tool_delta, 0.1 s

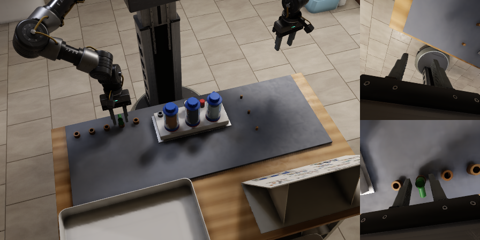R -266 1148 848, 8 95 -30, -96 -1 -27, 37. L 388 991 1094, 0 100 0, -89 0 -46, 50. Base. Camera 1200, -2 81 59, 100 3 0

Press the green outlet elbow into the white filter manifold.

R498500504500500500500 L500500500 B500500500
